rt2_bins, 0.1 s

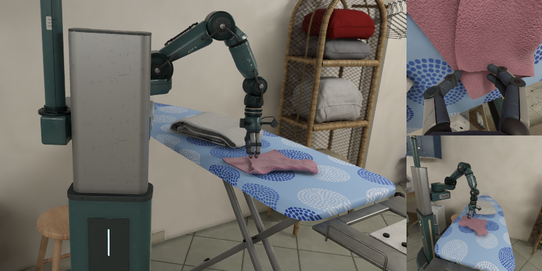R 155 -435 934, -12 -1 -99, -98 -13 12, 43, tips 0 -29 122, 10 28 123, -10 28 123. Camera -1167 -163 1385, 95 -8 -29, -6 -100 6

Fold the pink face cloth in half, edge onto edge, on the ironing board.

0 130 129 136 128 126 128 152 128 128 128 128 128 128 128 128 128
